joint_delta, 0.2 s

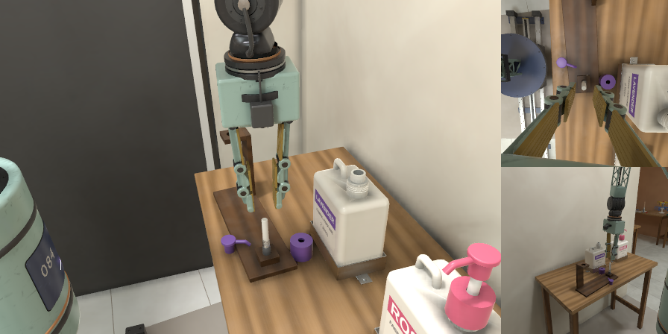R joints 5 33 138 19 9 74, 538 -24 169, 1 5 -100, 99 -13 0, 37. Torso joints 155. Camera 408 -598 578, 16 84 -51, 97 -23 -7

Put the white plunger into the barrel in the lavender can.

R485507500362491649500
